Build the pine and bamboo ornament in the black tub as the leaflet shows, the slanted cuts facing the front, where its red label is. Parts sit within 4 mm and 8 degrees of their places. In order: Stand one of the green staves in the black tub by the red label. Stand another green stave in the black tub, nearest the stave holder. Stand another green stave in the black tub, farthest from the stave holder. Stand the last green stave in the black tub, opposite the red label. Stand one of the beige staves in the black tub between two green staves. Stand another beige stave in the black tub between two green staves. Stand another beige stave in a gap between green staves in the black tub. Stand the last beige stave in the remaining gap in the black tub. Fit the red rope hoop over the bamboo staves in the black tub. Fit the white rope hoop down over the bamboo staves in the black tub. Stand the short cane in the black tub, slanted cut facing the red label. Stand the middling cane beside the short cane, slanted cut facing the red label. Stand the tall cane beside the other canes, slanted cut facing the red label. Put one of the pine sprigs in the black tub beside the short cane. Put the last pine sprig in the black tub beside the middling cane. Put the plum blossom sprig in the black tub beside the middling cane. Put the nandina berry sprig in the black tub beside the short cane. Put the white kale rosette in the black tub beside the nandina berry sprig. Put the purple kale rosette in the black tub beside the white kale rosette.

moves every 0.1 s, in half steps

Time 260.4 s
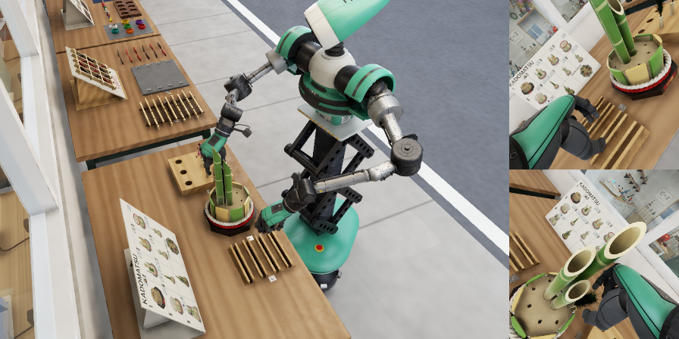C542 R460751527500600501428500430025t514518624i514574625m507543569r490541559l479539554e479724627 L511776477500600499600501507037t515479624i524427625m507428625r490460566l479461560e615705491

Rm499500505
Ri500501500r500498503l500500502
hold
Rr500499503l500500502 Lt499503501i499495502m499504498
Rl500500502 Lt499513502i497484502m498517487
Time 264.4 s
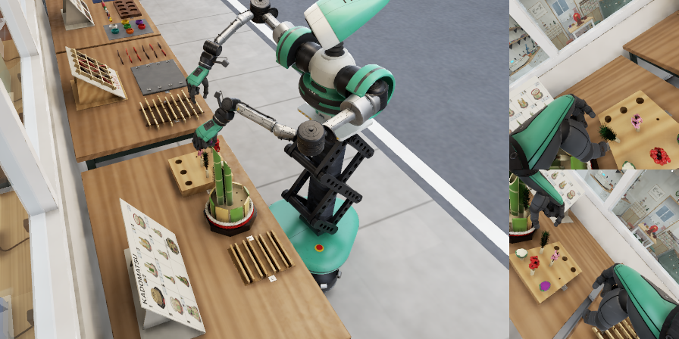C542 R437740630500600501429501430026t514518624i515576625m506543575r490540566l478539559e503674713 L447753564495599511591500540032t515486624i515421625m506456574r490460566l479461560e544709521

hold
hold
L500500498
hold
L500500498
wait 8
L502498502
hold
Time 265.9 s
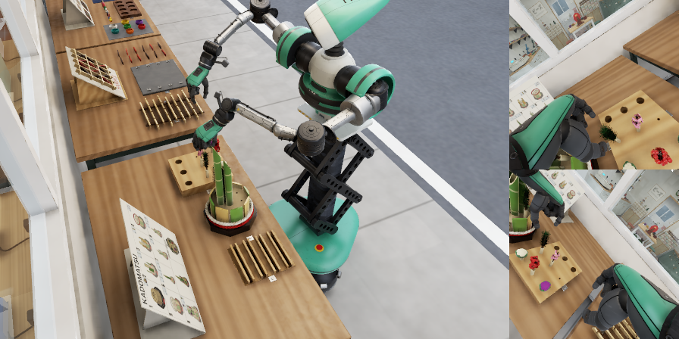C542 R437740630500600501429501430026t514518624i515576625m506543575r490540566l478539559e503674713 L447753564495599511591500540032t515486624i515421625m506456574r490460566l479461560e544709521

hold
hold
L500512502
L497528506
L497540506
L500542504502498500500
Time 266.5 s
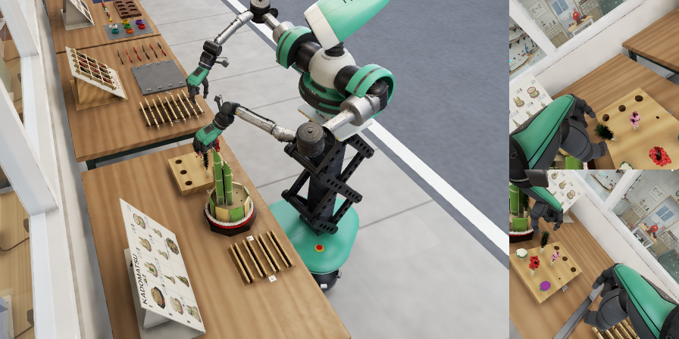C542 R437740630500600501429501430026t514518624i515576625m506543575r490540566l478539559e503674713 L447759565495599512591500540032t515486624i515421625m506456574r490460566l479461560e544712522

L500534500
L500524500500500500500
L500510500
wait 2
L500500500
Lt500497500i500503500
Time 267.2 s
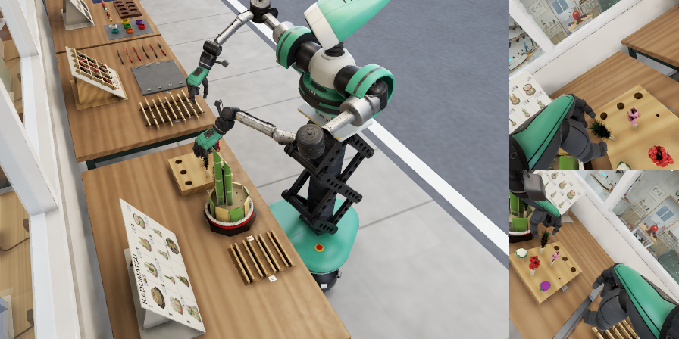C542 R437740630500600501429501430026t514518624i515576625m506543575r490540566l478539559e503674713 L447763565495599512591500541032t515486624i515421625m506456574r490460566l479461560e544714523

Lt500495500i500505500
hold
Lt500496500i500504500
Lt500496500i500504500
Lt500496500i500504500
Lt500496500i500504500
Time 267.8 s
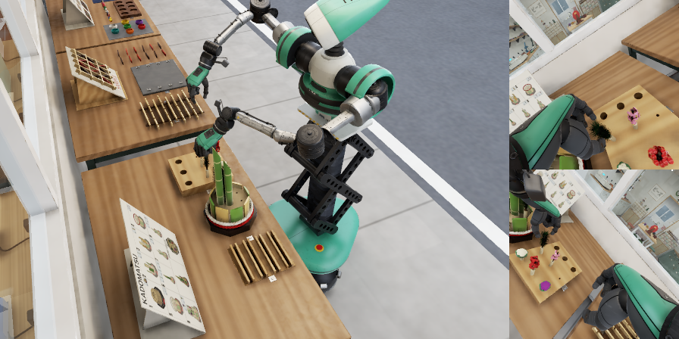C542 R437740630500600501429501430026t514518624i515576625m506543575r490540566l478539559e503674713 L447763565495599512591500541023t515479625i515427625m506456574r490460566l479461560e544714523

Lt500497499
Lt501493499i501507499m500500497r500500497l500500498
Li501508498l501500497
Lt500491498i501509498m500500497r500500497
Lm500500497r500500497l501499498
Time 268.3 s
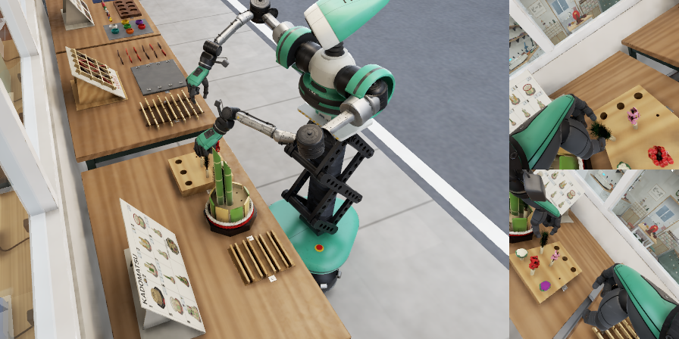C542 R437740630500600501429501430026t514518624i515576625m506543575r490540566l478539559e503674713 L447763565495599512591500541021t515478624i516428625m506456571r490460563l479460557e544714523

Lt500490498m500500497r500500497l500500498
Li501509499m500500497r500500497l500500498
Lm500500497r500500497l500500498
L502496500t501490498i501510498m500500497l500499498
L502480500m500500497r500499497l500499498
